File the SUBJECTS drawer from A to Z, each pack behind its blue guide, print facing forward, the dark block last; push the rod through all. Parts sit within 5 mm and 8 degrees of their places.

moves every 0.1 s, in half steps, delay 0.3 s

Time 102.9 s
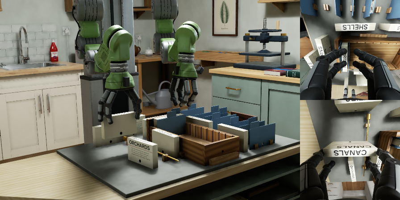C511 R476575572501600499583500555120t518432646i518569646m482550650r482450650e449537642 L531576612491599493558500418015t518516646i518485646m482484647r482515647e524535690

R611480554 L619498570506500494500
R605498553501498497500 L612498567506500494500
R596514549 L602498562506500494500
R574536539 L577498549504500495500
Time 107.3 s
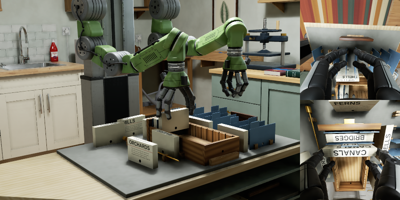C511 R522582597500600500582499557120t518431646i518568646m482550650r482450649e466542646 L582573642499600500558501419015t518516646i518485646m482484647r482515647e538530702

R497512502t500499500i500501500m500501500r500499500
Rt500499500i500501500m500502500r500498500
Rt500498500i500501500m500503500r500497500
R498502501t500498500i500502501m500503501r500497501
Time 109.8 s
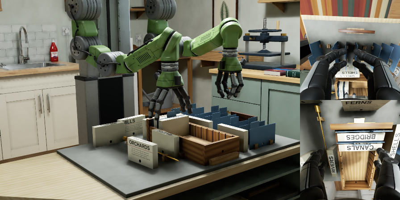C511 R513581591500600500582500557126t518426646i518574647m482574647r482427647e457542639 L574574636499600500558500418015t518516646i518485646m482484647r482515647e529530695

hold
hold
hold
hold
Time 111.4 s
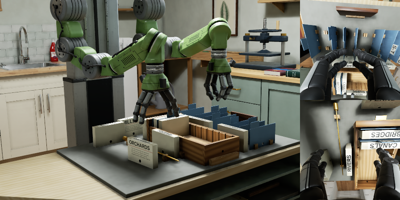C511 R503581582501600500582499557126t518426646i518574647m482574647r482426647e448542632 L564574626499600500561501421015t518516646i518485646m482484647r482515647e520530687

L521508459501418502500
L524508452502406503500
L526508447500396504500
L527508445498390504500
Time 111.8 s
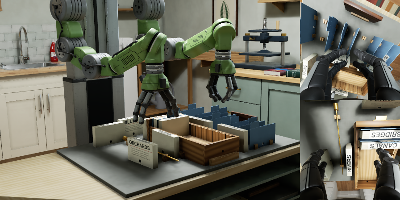C511 R503581582501600500582499557126t518426646i518574647m482574647r482426647e448542632 L567575621498600501586503449015t518516646i518485646m482484647r482515647e524531681

L527510445497390502500
L527510445497390502500
L526510444495388503500
L526510444494388501500
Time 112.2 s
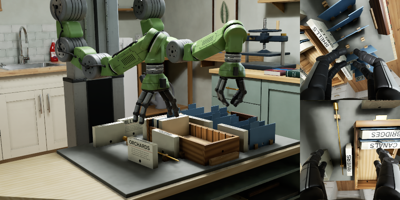C511 R503581582501600500582499557126t518426646i518574647m482574647r482426647e448542632 L573576609494600499597506522015t518516646i518485646m482484647r482515647e532533670

L526510447494390501500
L524510448493394500500
L522508449494398499500
L519508455494410499500
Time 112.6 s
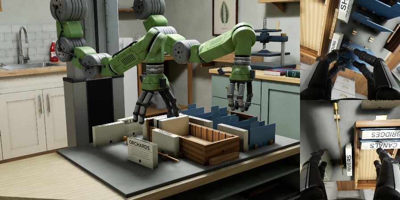C511 R503581582501600500582499557126t518426646i518574647m482574647r482426647e448542632 L580579595496600492540509591015t518516646i518485646m482484647r482515647e538531661

L516506462493424497500
L513506471496442498500
L508504479496456498500
L506502487496472498500
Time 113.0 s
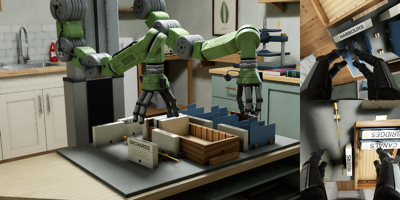C511 R503581582501600500582499557126t518426646i518574647m482574647r482426647e448542632 L584580585502599489478511597015t518516646i518485646m482484647r482515647e540527656

L503502493497484499500
hold
hold
hold
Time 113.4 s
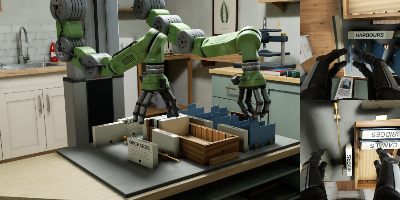C511 R503581582501600500582499557126t518426646i518574647m482574647r482426647e448542632 L587581580507599489446513583015t518516646i518485646m482484647r482515647e540521652

hold
hold
L498500504
hold
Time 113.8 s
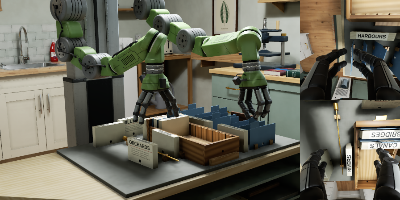C511 R503581582501600500582499557126t518426646i518574647m482574647r482426647e448542632 L587581579507599489444514582015t518516646i518485646m482484647r482515647e540521651

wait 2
R494500499
R485498495 L497502502499498498500
R466494483 L496510500
R447490471e478482495 L493520500e501498497
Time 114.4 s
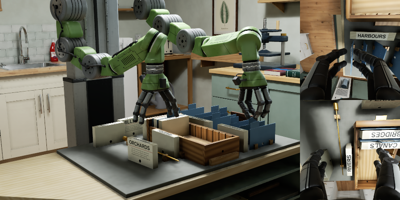C511 R503581582501600500582499557126t518426646i518574647m482574647r482426647e448542632 L587581579507599489444514582015t518516646i518485646m482484647r482515647e540521652

R428486460 L496526500e501494494
R414484452 L497524502t500498500i500502500m500503500r500497500e503494493
R410484450e468472487 L497516502t500496500i500505500m500506500r500495500e502494496
R410484450499500503500 L498508504r500495500e502494496
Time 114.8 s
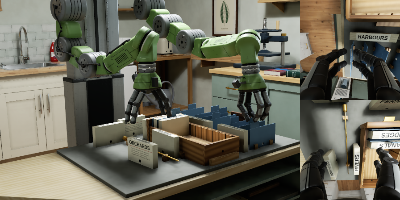C511 R494579577501600500582499557126t518426646i518574647m482574647r482426647e444541632 L587584579508599488443514581015t518516646i518485646m482484647r482515647e540522652

R418484454 L499502503t500496501i500505500m500506500r500494500
R426486461 Lt500496501i500505500m500506500r500494500
R448490473 Lt500496500i500505500m500506500r500494500
R472494485 Lt500494500i500505500m500502500r500498500
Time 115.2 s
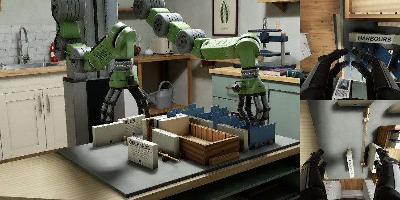C511 R475575566501600500582499557126t518426646i518574647m482574647r482426647e437536630 L587587579508599488443514581007t518512646i518489646m482489647r482511647e540522651

R487498494 Lt500497499i500503499m500505498r500495498
Lt500495497i500508496m500510495r500490495
L498500504t500492495i500513493m500515492r500485492
L499492503
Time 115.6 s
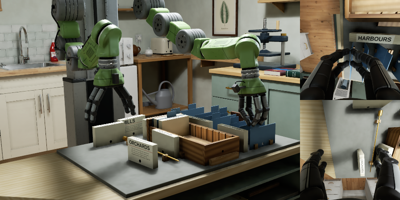C511 R465573560501600500582499557126t518426646i518574647m482574647r482426647e433533627 L587587579508599488443514581000t518508647i518492647m482492648r482508648e540521651

L499474503r500486493
L498454504
L496434505
L493422504m500513494
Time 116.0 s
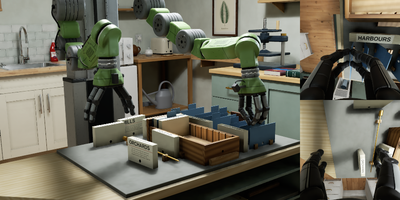C511 R465573560500600500582500557126t518426646i518574647m482574647r482426647e433533627 L587586579508599488443514581000t518507646i518494646m482494647r482507647e540522651

L480418505
L461424510502500503500
L431442514503500505500
L406460518504500507500
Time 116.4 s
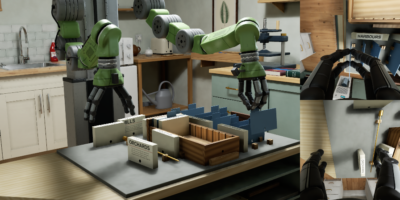C511 R465573560500600500582500557126t518426646i518574647m482574647r482426647e433533627 L585569579509599488443515581000t518507646i518494646m482494647r482507647e539521651

L384478522505500509500
L369490524504502510500
L365496525505502511500
L363498526506500510500
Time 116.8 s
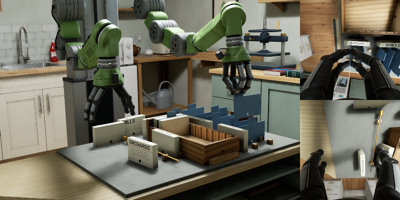C511 R465573560500600500582500557126t518426646i518574647m482574647r482426647e433533627 L570560582505599489443512581000t518507646i518494646m482494647r482507647e534525652

L365498525506500510500
L372498525505500511500
L390504523504500510500
L409514521504500507500
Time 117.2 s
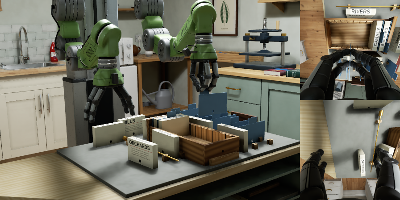C511 R465573560500600500582500557126t518426646i518574647m482574647r482426647e433533627 L541558587499600491443506582000t518507646i518494646m482494647r482507647e520530657

L438530517503502505500
L463540513
L482534509502500503500
L494522506
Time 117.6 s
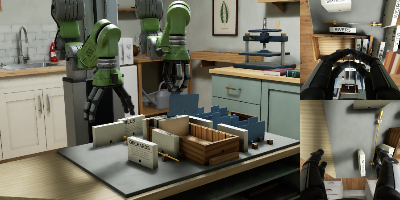C511 R465573560500600500582500557126t518426646i518574647m482574647r482426647e433533627 L518560591494600493443502582000t518507646i518494646m482494647r482507647e508530665

L499510506
L500504504
L499502503
hold
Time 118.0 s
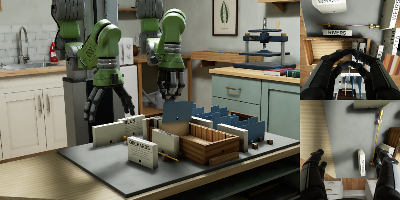C511 R465573560500600500582500557126t518426646i518574647m482574647r482426647e433533627 L515565592492600495443500582000t518507646i518494646m482494647r482507647e508534666

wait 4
R502500503 L502502503
hold
hold
R500500504 L501500502
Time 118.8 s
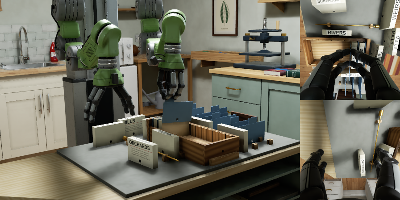C511 R465573560500600500582500557126t518426646i518574647m482574647r482426647e433533627 L515566592492600494443500582000t518507646i518494646m482494647r482507647e508534666

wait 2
L498502504497500499500
L496502505496500498500
L495500508494498499500
L497502507494498499500e496504509
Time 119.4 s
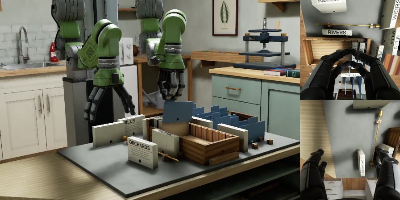C511 R466573561500600500582500557126t518426646i518574647m482574647r482426647e433533627 L516566592492600495443500582000t518507646i518494646m482494647r482507647e508534666

L499510506e495504508
L498516504e498504504
L499520503e498506504
L502520503e499506503
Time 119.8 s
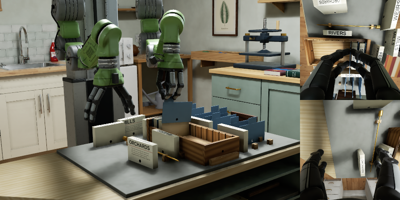C511 R466573561500600500582500557126t518426646i518574647m482574647r482426647e433533627 L515566593493599491442503581000t518507646i518494646m482494647r482507647e507537668

L502516503499500498500e498504501
L501510502501500497500e496500498
L494512499505500492500e491494489
L490516495509500488500e485492483
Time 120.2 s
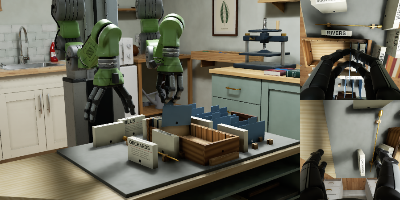C511 R466573560500600500582500557126t518426646i518574647m482574647r482426647e433533627 L515569593493599491442504581000t518507646i518494646m482494647r482507647e507538669

L490514495507500489500e486492485
L493510497505500492500e491494489
L497506502e496496493
Le498498497
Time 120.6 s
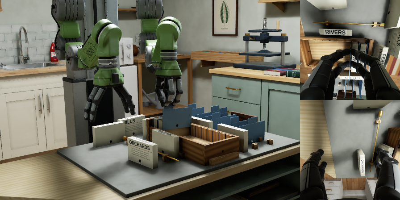C511 R466573561500600500582500557126t518426646i518574647m482574647r482426647e433533627 L513573592500600495442504582000t518507646i518494646m482494647r482507647e504537667

hold
hold
hold
L501506502
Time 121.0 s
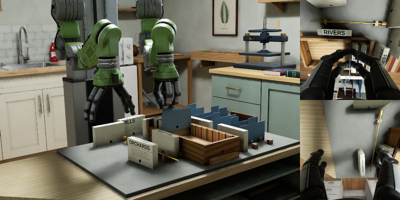C511 R466573560500600500582500557126t518426646i518574647m482574647r482426647e433533627 L513574592502600497442504582000t518507646i518494646m482494647r482507647e504537666

L501512502
L499522503
L499530503
L499534503
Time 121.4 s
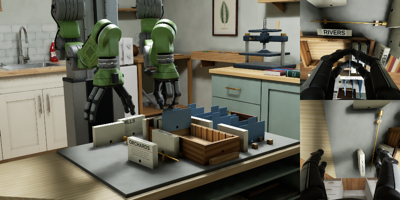C511 R466573561500600500582500557126t518426646i518574647m482574647r482426647e433533627 L513575592502600497443504582000t518507646i518494646m482494647r482507647e504538667

L498532501t500494497i500508496m500510495r500490495
L500520500t500498499i500503499m500503499r500496499
L501510502t500501500i500499500m500499500r500501500
Lt500501500i500499500m500499500r500501500
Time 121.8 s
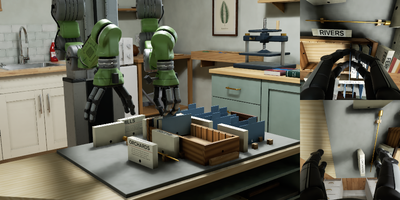C511 R466573561500600500582500557126t518426646i518574647m482574647r482426647e433533627 L513581592502600497442504582000t518507646i518494646m482494647r482507647e504541667

Lt500502500i500498500m500498500r500502500
R501502502 Lt500502500i500498500m500498500r500502500
Lt500505500i500495500m500494500r500507500
R501502506 L501496502i500495500r500505500
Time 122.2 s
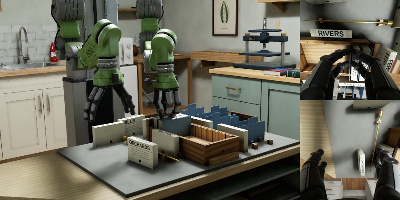C511 R466573561500600500582500557126t518426646i518574647m482574647r482426647e433533627 L513582591502600496442504582001t518509646i518492646m482492647r482508647e504542667

R504502514 L502490503
R514506531 L508478509r500502500
R524510551e498500532 L518472517500502500500t500502501i500497501m500498500r500502500e504492500
R538514577 L538478531500506500500
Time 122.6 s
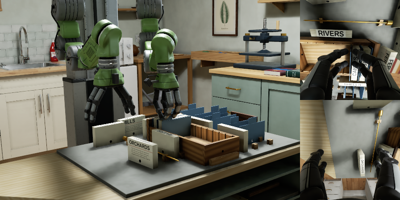C511 R466573561500600500582500557126t518426646i518574647m482574647r482426647e433534628 L513581591502600497442504582011t518514646i518487646m482486647r482514647e504542667

R549518599 L558488544500508500500t500501500i500498500
R558522617 L581494563501510502500
R564526627 L600494575503514501500
R564528630 L609496581503516501500
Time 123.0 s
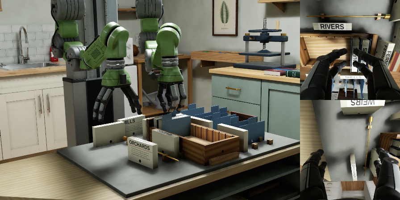C511 R474576576500600499582500557126t518426646i518574647m482574647r482426647e432536638 L520577597502600496445504584015t518515647i518485647m482485647r482515647e507542671

R564528630 L615496584503516501500
R563526628 L615496584503516501500
R561526625 L614496585504516500500
R554524610 L609496581503514498500
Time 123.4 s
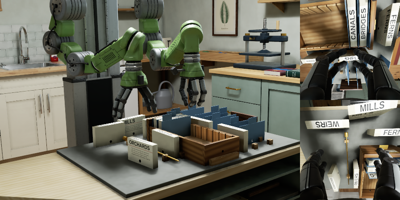C511 R486581600500600499582501557126t518426646i518574647m482574647r482426647e430541648 L540575612500600497454503589015t518515646i518484646m482484647r482516647e512541679

R546520589 L599496573503514498500
R532514563 L581496558502512499500
R520508540 L560496543502508499500
R508506521 L535498526502504499500
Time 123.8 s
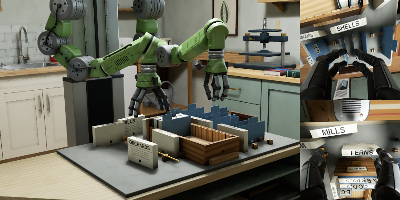C511 R498586625500600499582501557126t518426646i518574647m482574647r482426647e430546654 L564574629500600498464502593015t518515646i518484646m482484647r482516647e519539687

Re503490501 L515500512502502499500e501464506
R498502501 L503502505
hold
hold
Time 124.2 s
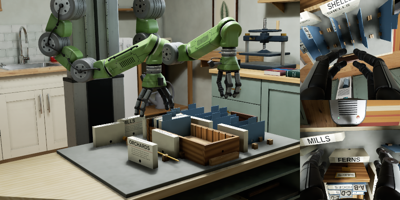C511 R502587633500600500582500557126t518426646i518574647m482574647r482426647e432548655 L576573637499600499469501595015t518515646i518484646m482484647r482516647e524536690

hold
hold
hold
R497502499 L496500500
L494500499
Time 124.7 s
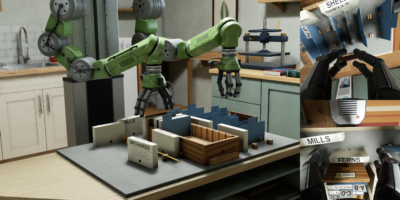C511 R502587633500600500582500557126t518426646i518574647m482574647r482426647e432548655 L576573638500600499469501595015t518515646i518484646m482484647r482516647e524532690

hold
hold
hold
R496502500
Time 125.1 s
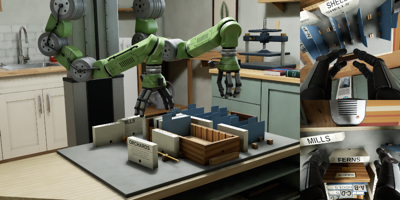C511 R502587632500600500582500557126t518426646i518574647m482574647r482426647e432548655 L576573637500600499469501595015t518515646i518484646m482484647r482516647e524532690

R496504500
R494514499
R494524499
R497530499
R498530501t500503500i500497500m500497500r500503500
R498520501t500509500i500491500m500492500r500508500
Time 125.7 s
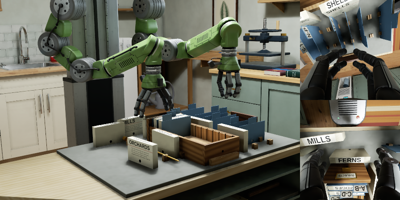C511 R501589632500600500582500557126t518426646i518574647m482574647r482426647e431549655 L576573637500600499469501595015t518515646i518484646m482484647r482516647e524532690

R498510501500500500500t500512500i500488500m500488500r500512500
Rt500511500i500489500m500501500r500505500
Rt500502501i500500501m500497502r500503502
R498502501i500498502m500490503r500508503
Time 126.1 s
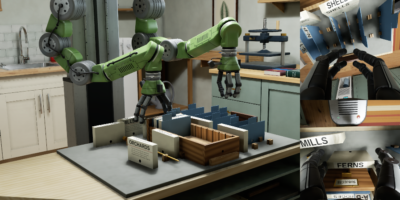C511 R501594632500600500582500557124t518430647i518570647m482570647r482430647e430551655 L576573637500600499469501595015t518515646i518484646m482484647r482516647e524532690

Rt500501502i500492503m500483504r500514504
R498500501t500504502i500488503m500482504r500516504
R498496501i500491501
R498480501r500516503
